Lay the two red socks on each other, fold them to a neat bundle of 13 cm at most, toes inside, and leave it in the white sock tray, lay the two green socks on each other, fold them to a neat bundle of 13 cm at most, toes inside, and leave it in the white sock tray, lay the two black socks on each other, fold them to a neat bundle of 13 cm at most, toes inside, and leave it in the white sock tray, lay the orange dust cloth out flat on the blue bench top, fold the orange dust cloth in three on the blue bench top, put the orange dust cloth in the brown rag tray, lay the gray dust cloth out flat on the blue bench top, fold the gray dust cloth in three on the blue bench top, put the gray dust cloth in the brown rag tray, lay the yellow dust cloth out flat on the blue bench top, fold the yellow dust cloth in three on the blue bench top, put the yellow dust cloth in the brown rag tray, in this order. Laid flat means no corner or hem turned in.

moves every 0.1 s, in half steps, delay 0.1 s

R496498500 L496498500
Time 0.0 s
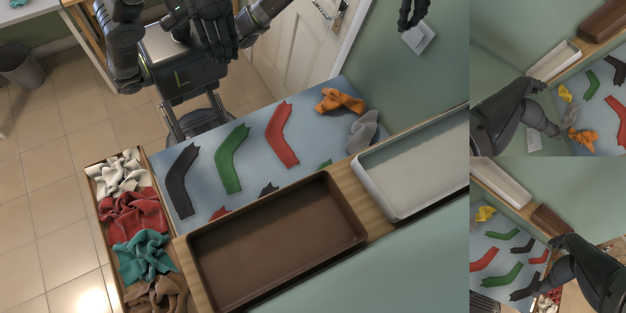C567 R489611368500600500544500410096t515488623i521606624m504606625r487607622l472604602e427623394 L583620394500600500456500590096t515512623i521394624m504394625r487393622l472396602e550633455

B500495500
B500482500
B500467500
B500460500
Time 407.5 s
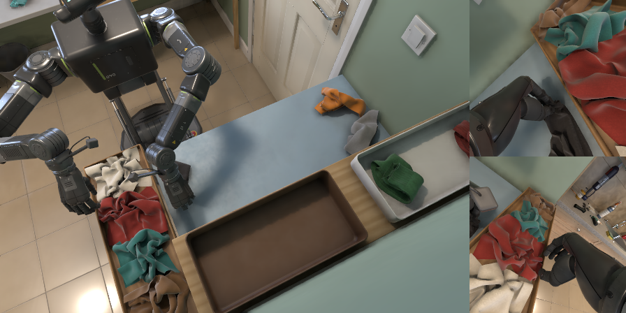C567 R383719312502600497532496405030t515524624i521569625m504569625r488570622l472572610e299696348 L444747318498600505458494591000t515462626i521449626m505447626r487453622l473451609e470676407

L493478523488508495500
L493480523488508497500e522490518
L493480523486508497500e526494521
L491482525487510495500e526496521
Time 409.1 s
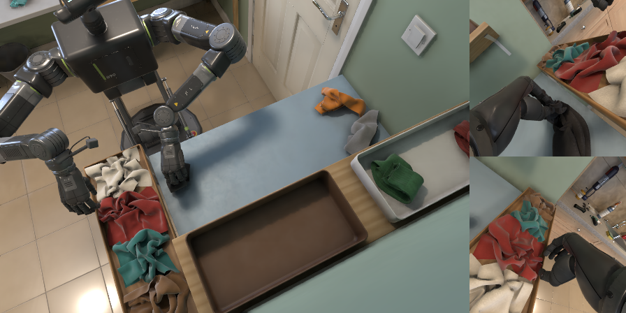C567 R383719312502600497532497405030t515524624i521569625m504569625r488570622l472572610e300696348 L439739336503594465492535593000t515461625i521448626m505447626r487453622l473451609e492676427

L502506522490512501500
L502506518492510499500
L501504512
L501502506498502500500
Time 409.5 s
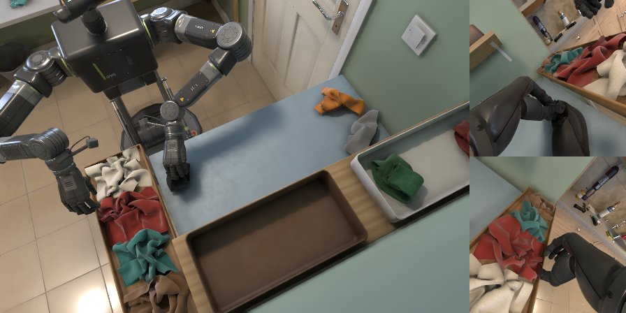C567 R383719312502600497532496405030t515524624i521569625m504569625r488570622l472572610e300696348 L439740339501591459499541591000t515461625i521448626m505447626r487453622l473451609e495678430

hold
hold
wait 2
L500496502498500500500
hold
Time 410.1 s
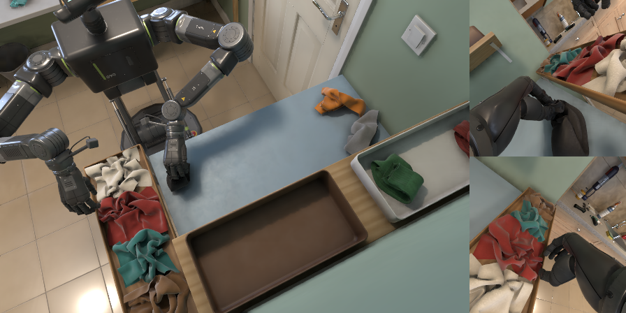C567 R383719312502600497532496405030t515524624i521569625m504569625r488570622l472572610e300696348 L439740340500591458499542591000t515461625i521448626m505447626r487453622l473451609e496679431

hold
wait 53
L501502508498502500500
L501504512496506500500
L502508518492508501500
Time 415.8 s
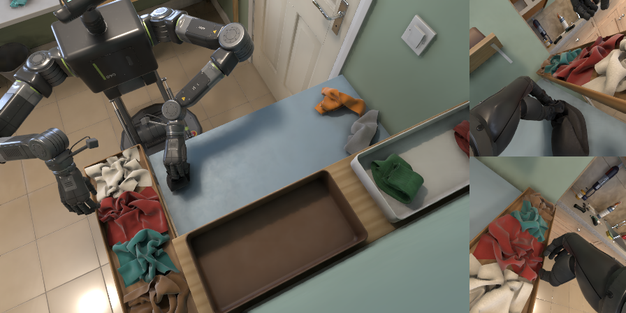C567 R383719312502600497532496405030t515524624i521569625m504569625r488570622l472572610e300696348 L439741340500590457500543590000t515461625i521448626m505447626r487453622l473451609e496680431

L504508521490510501500
L506510523490510501500
L502510522490510501500
L502512520490508501500
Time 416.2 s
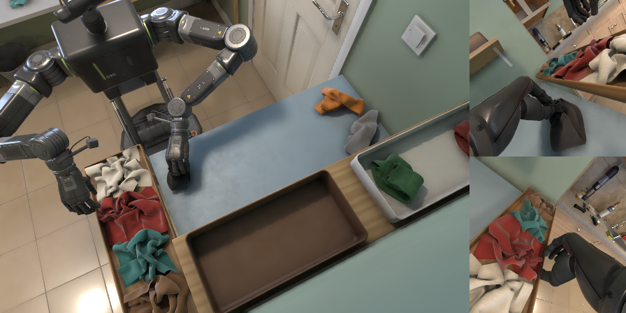C567 R383719312502600497532496405030t515524624i521569625m504569625r488570622l472572610e300696348 L440743344496587451507550587000t515461625i521448626m505447626r487453622l473451609e501687437

L502514520492508501500
L502514518492508501500
L502514518492506501500
L502514516492506501500e508522517
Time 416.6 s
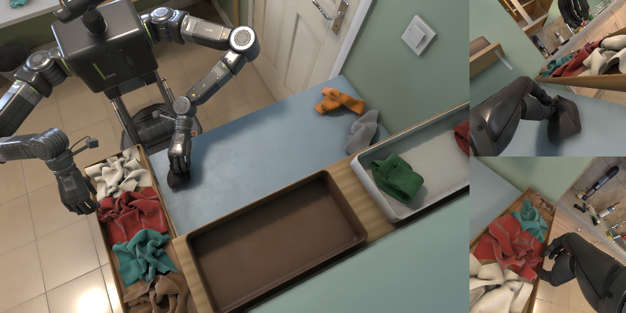C567 R383719312502600497532496405030t515524624i521569625m504569625r488570622l472572610e300696348 L440745347493584446510554584000t515461625i521448626m505447626r487453622l473451609e503691441

L500512514494504501500e508518515
L501510512
L501508508498502500500
L502502504
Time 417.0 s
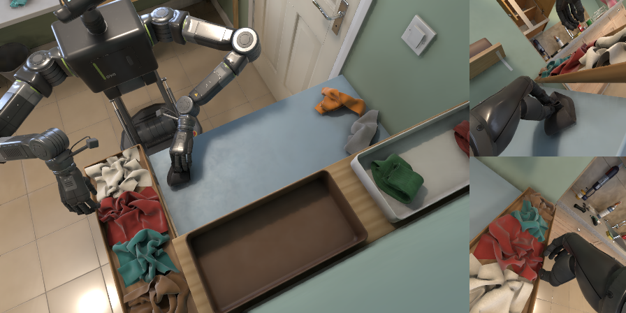C567 R383719312502600497532497405030t515524624i521569625m504569625r488570622l472572610e300696348 L440748349492582444512557581000t515461625i521448626m505447626r487453622l473451609e505696444

hold
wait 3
L500498504t503471487i498515494m499507496r500498500l499498500
L499496506t501488494i499503498m499498498r500490501l498491501
L501496508t500506498i500490500m499491498r500486501l499483501
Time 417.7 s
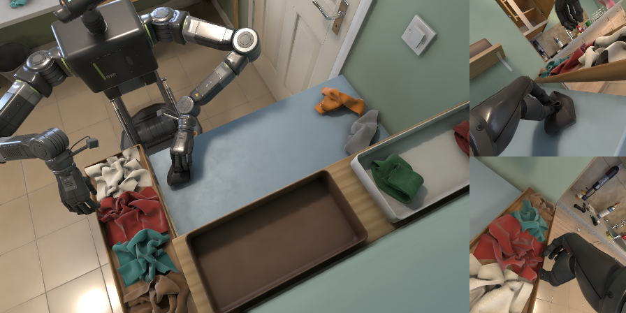C567 R383719312502600497532496405030t515524624i521569625m504569625r488570622l472572610e300696348 L441748350491582443512557581000t514461625i520448626m504447626r487452621l472450609e505696445

L501494508t501512499i501487500m500490499r500486500l500483500
L501494510t501514500i501484500m501488500r501492499l501488499
L501494510i500491499m500493500r500493499
L501494510t500503500i500498499m500497500
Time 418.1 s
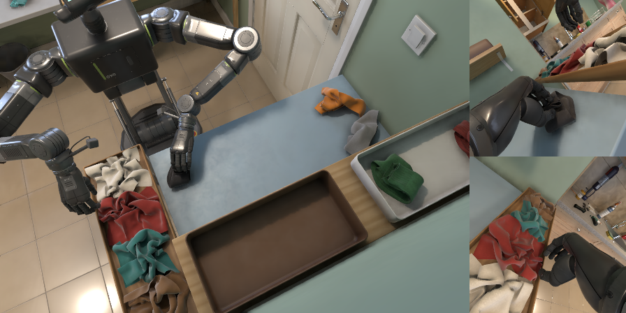C567 R383719312502600497532496405030t515524624i521569625m504569625r488570622l472572610e300696348 L441748351491582443512557581019t515470624i521436626m504437625r487438622l472433610e506696446

L501494510
hold
Lt500496500r500504500l500504500
Lt500492499i500502500m500501500
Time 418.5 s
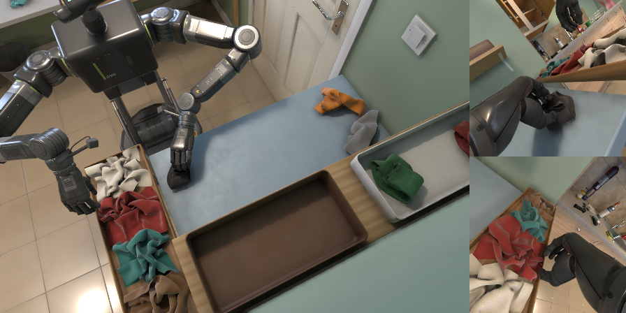C567 R383719312502600497532496405030t515524624i521569625m504569625r488570622l472572610e300696348 L441747353492582443512557581025t515473624i521433625m504433625r487433621l472431609e506696447

Lt500500501i500501500m500500501r500499500l501499500
hold
Lt500504501i500499500
Ll500499500
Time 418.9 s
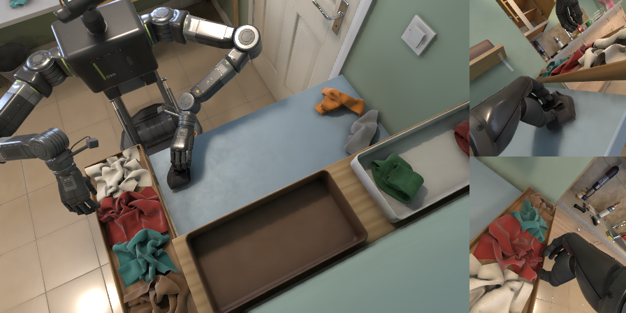C567 R383719312502600497532496405030t515524624i521569625m504569625r488570622l472572610e300696348 L441747353492582444512557581023t515472625i521434625m504433626r487433621l473431609e506696447

Lm500500499
hold
L498498502
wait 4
L499496506
L501494508
L503490512502502500500
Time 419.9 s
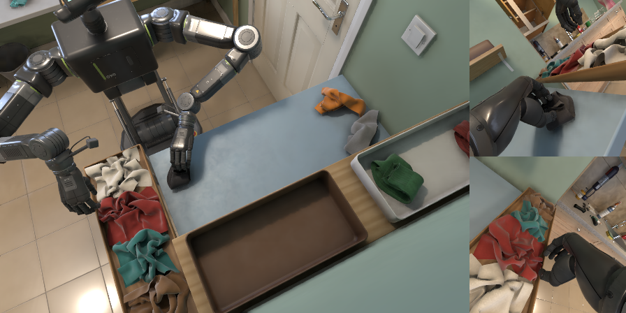C567 R383719312502600497532496405030t515524624i521569625m504569625r488570622l472572610e300696348 L441747353491582444513557581024t515472625i521434625m504433625r487433621l473431609e506696447

L502488514506502499500
L500484514510504499500
L500482514512504497500
L500480514514504498500
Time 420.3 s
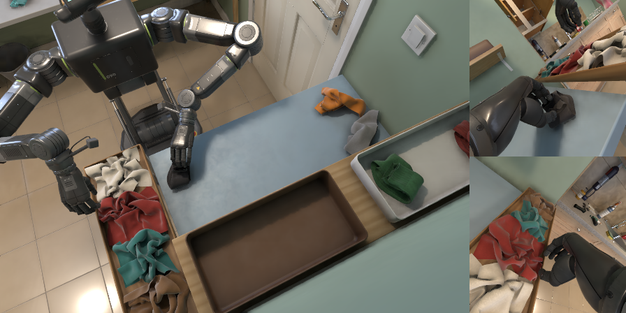C567 R383719312502600497532496405030t515524624i521569625m504569625r488570622l472572610e300696348 L441745355491584447514554583024t515472625i521434625m504433625r487433621l473431609e507692449

L501480512516504498500
L501478510519504496500
Re500500500 L501476508521506494500e479422494
L499478506519504496500
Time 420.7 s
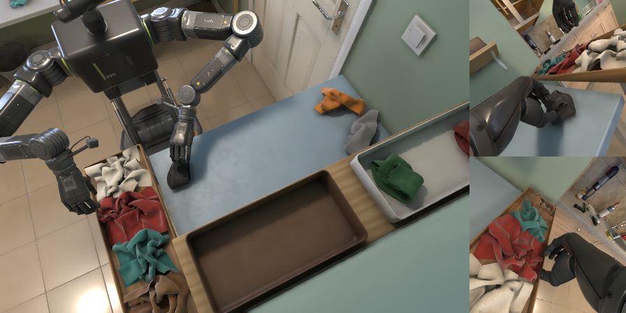C567 R383719312502600497532496405030t515524624i521569625m504569625r488570622l472572610e300696348 L441742358491590456517544588024t515472625i521434625m504433625r487433621l473431609e505682450

L500482504514504498500
L500490504508502497500
L500494502504500498500
hold
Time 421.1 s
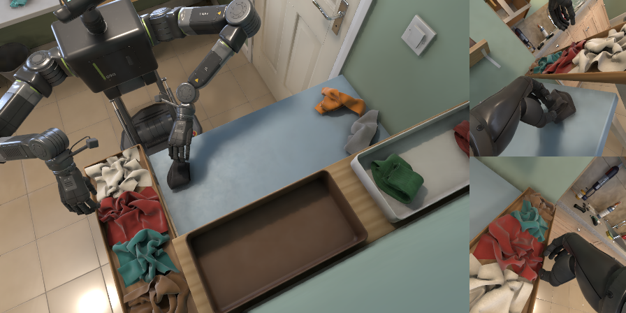C567 R383719312502600497532496405030t515524624i521569625m504569625r488570622l472572610e300696348 L441739359493594466521535591024t515472625i521434625m504433625r487433621l473431609e501671449

hold
hold
L498504498502496500500t500506499i500495500m500495500r500495500l500495500
L495510491504494498500t500510499i500490500m500490500r500490500l500490500
L493516487508492497500t500509500
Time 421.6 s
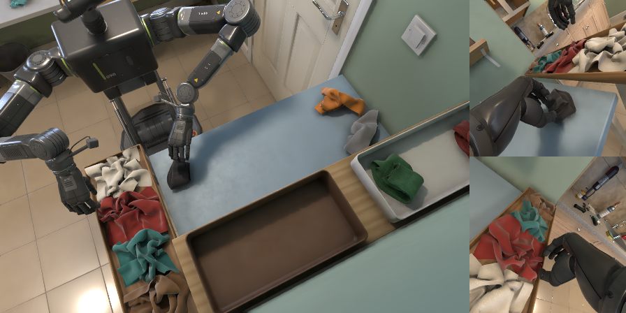C567 R383719312502600497532496405030t515524624i521569625m504569625r488570622l472572610e300696348 L442739359493594467520534592025t515473625i521433625m504433625r487432621l473430609e501670448

L491520489510490497500
L495522493510492499500
L496524498508496499500t500501500
L500524502
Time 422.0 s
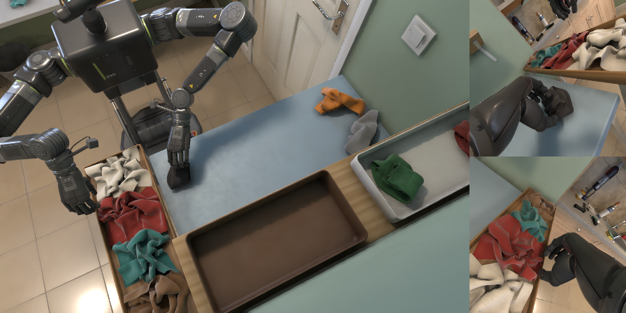C567 R383719312502600497532496405030t515524624i521569625m504569625r488570622l472572610e300696348 L440744356496596473514527595044t515482624i521424625m504424625r487423621l473421609e498670441

L500524504504500498500
L502522504
L502520504
L500518504
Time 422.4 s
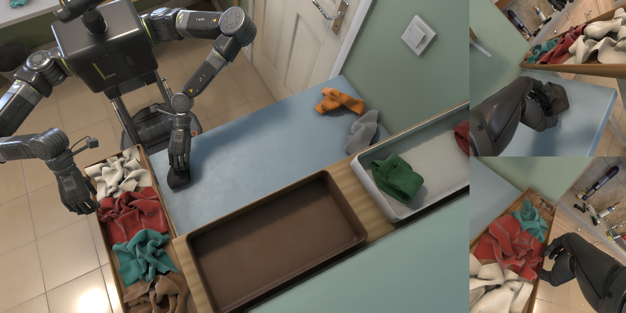C567 R383719312502600497532496405030t515524624i521569625m504569625r488570622l472572610e300696348 L440749356497597476514524596044t515483624i521424625m504423625r487423621l473421609e498672439

L500516504
L500514502
L500512502
L500508502498500502500
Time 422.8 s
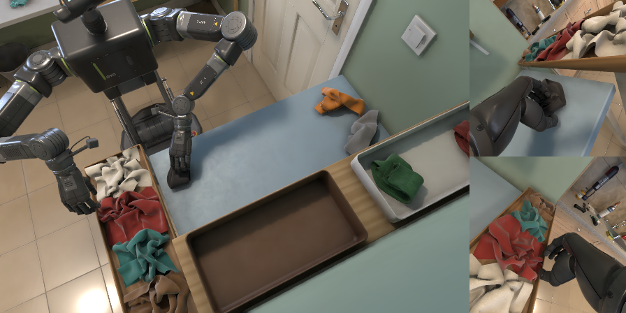C567 R383719312502600497532496405030t515524624i521569625m504569625r488570622l472572610e300696348 L440753357497597476514524596044t515483624i521424625m504423625r487423621l473421609e499675438

hold
L500502502
hold
hold
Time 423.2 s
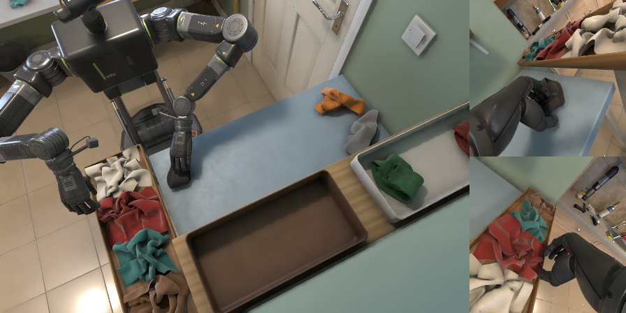C567 R383719312502600497532496405030t515524624i521569625m504569625r488570622l472572610e300696348 L440754357496597475514525596044t515482624i521424625m504424625r487423621l473421609e499677438

L500500502498500500500t500495500i500505500m500504500r500505500l500504500
L500500500496500500500
Lm500504500l500504500
L500500498496500502500t500496500i500504500m500504500r500505500l500504500
L500500500494500501500t500497500i500504500m500504500l500504500
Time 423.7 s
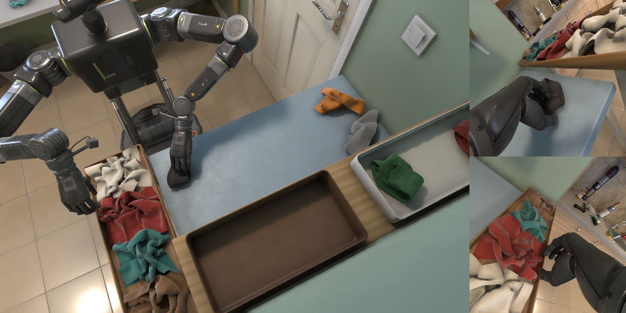C567 R383719312502600497532497405030t515524624i521569625m504569625r488570622l472572610e300696348 L440754356496596474514527595035t515478624i521428625m504427625r487428621l473425609e500679439

L500500500492500501500t500496500i500504500m500504500r500504500l500505500
L500498500492500501500t500496500i500505500m500504500r500505500l500505500
L500498500492500501500t500496500i500505500m500504500l500505500
L500498500492500501500t500496500i500505500m500504500r500505500l500505500
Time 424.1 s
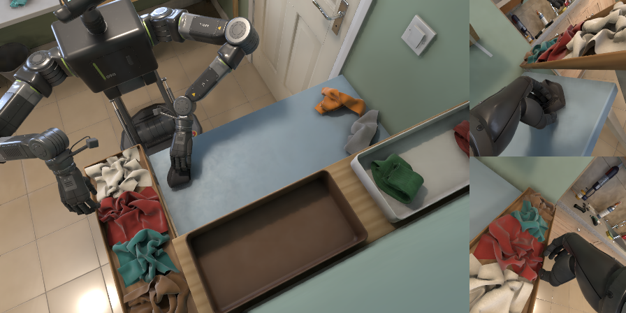C567 R383719312502600497532496405030t515524624i521569625m504569625r488570622l472572610e300696348 L440754356495595469514531594026t515474624i521433625m504432625r487434621l472431609e501683440

L500500500490500501500t500496500i500505500m500504500r500505500l500505500
L498500500488500501500t500496500i500505500m500504500r500505500l500506500
L498500502488500503500t500496500i500505500m500504500r500505500l500506500
L500500502484500502500t500496500i500506500m500505500r500505500l500506500
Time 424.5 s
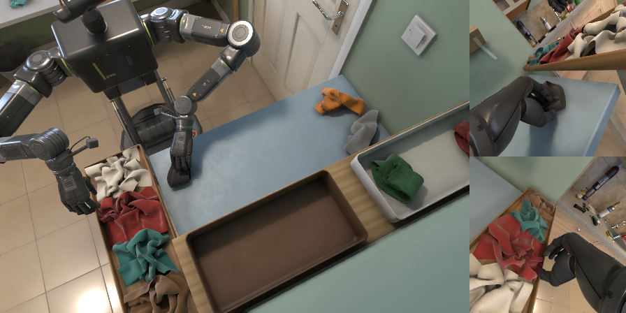C567 R383719312502600497532496405030t515524624i521569625m504569625r488570622l472572610e300696348 L440754355495593463514537592018t515470624i521438626m504436625r487439621l472437609e503686441

L500500502482500502500t500496500i500506500m500505500r500505500l500506500
L500500502488500503500t500495500i500507500m500505500r500505500l500506500
Lt500495500i500507499m500505500r501505500l500506500
Lt500494500i500508499m500505500r501505500l500506500
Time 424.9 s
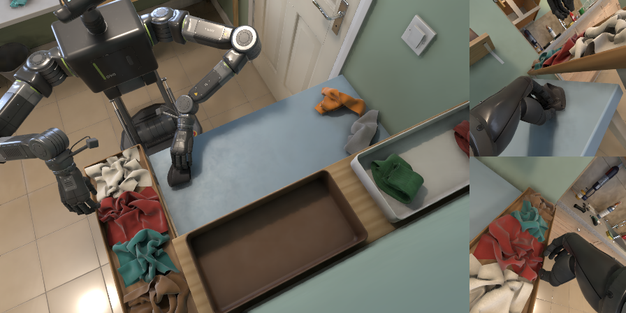C567 R383719312502600497532496405030t515524624i521569625m504569625r488570622l472572610e300696348 L440754355493589454513546588009t515466625i521443626m504441625r487444622l472445610e505694444

Lt500493499i500509498m500506499r500506500l501505500
Li500509498m500507499r500506500
Lt500496498i499505498m500507499
Lt500496499m501507499
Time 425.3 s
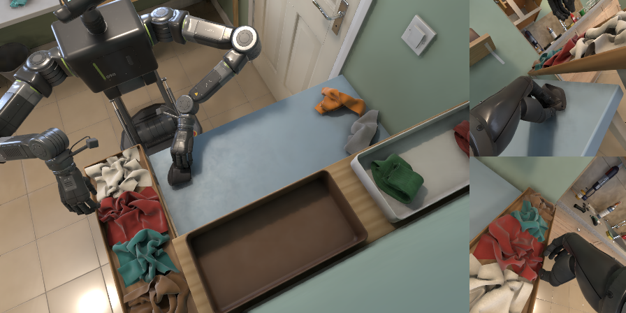C567 R383719312502600497532496405030t515524624i521569625m504569625r488570622l472572610e300696348 L440754355493588454513547587005t515466626i522447627m503445626r487450622l472451610e505694444

Lt500493498i499505498m501503498
Lt501481495i499511497m501504497
Lt502471489i498516494m500507496
Lt503465484i498521491m501510495
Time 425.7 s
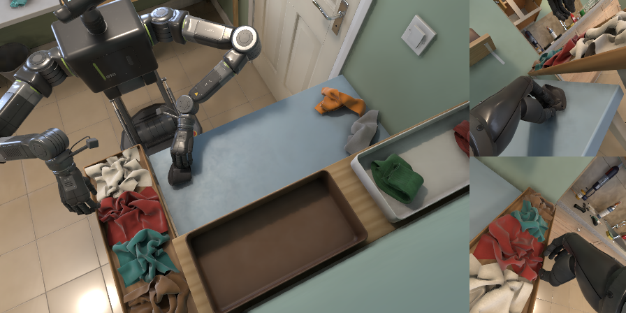C567 R383719312502600497532496405030t515524624i521569625m504569625r488570622l472572610e300696348 L440754355493588454513547587004t516465625i521446627m504446626r487452622l473451610e505694444

Lm501510495
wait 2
L500496502
L500492500
L498484500
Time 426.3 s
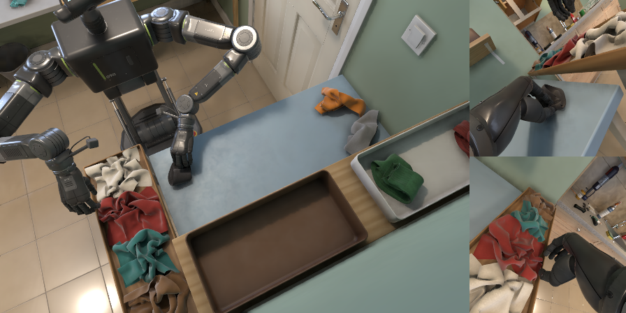C567 R383719312502600497532496405030t515524624i521569625m504569625r488570622l472572610e300696348 L440753355493588454513547587002t515463625i520446627m505446626r487452622l473451610e505694444

L498478498e496478496
L498472498500498500500
L500470498
L502468498498498500500
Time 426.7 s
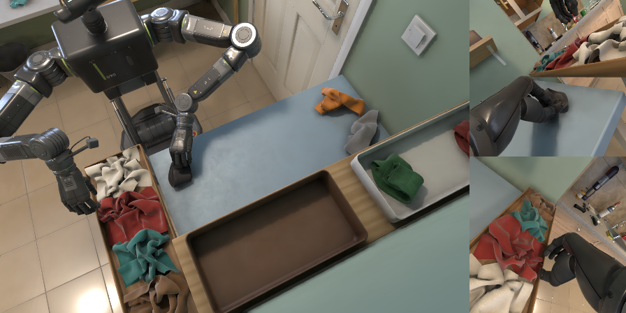C567 R383719312502600497532496405030t515524624i521569625m504569625r488570622l472572610e300696348 L440749354493588454512547588002t515463625i520446627m505446626r488453622l473451610e504690444

L504466496498496500500
L506462497498496500500
L507458495498494500500
L511456495498492500500e497470506
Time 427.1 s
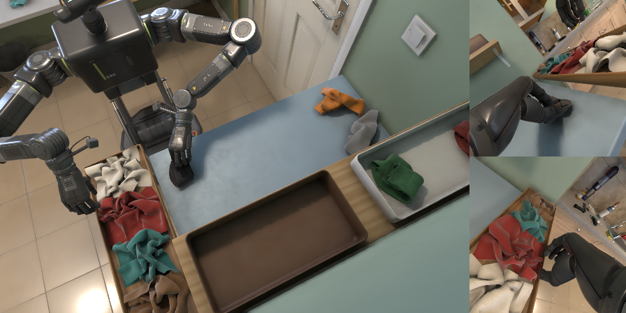C567 R383719312502600497532496405030t515524624i521569625m504569625r488570622l472572610e300696348 L441743353494588453510548587002t515463625i520446627m505446626r488453622l473451610e504686445

L512454497498492500500e493466505
L514454498496492500500e499470512
L514458498496492500500e499478510
L512466497498492500500e499480506
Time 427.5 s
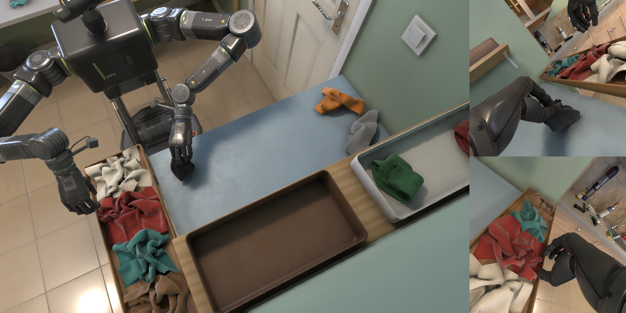C567 R383719312502600497532496405030t515524624i521569625m504569625r488570622l472572610e300695348 L444734352497587451505549587002t515463625i520446627m505446626r488453622l473451610e504680446

L508472499498494500500
L504482498
hold
L500498502
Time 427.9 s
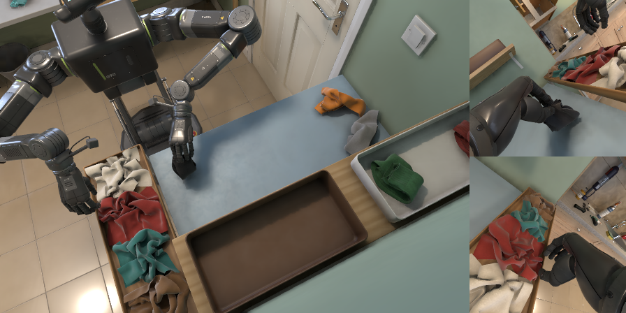C567 R383719312502600497532496405030t515524624i521569625m504569625r488570622l472572610e300696348 L445730351499586450503550586002t515463625i520446627m505446626r488453622l473451610e503678447

hold
hold
hold
hold
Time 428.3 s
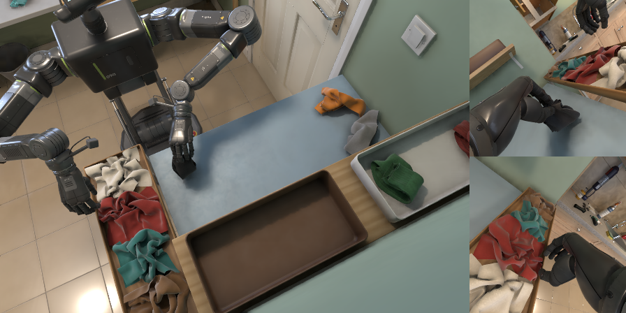C567 R383719312502600497532496405030t515524624i521569625m504569625r488570622l472572610e300696348 L445730351499586450503550586002t515463625i520446627m505446626r488453622l473451610e503678447

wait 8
R497498506 L506478501498496500500
R495498508 L514456500498494500500
R491498511 L522430498496490500500e492460519
R488500515 L526416497496488500500e491452525
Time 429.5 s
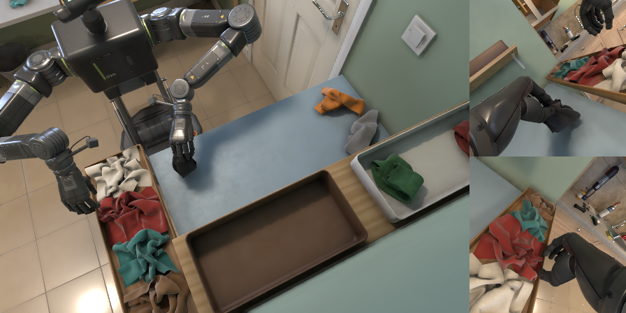C567 R383719313502600497532496405030t515524624i521569625m504569625r488570622l472572610e299696349 L447725351500586449500551586002t515463625i520446627m505446626r488453622l473451610e503674450

R486500517 L528408497494486499500e489450527
R486500517 L530406497494486499500
R488500515 L530406497494486499500
R488500515 L528406497494486499500
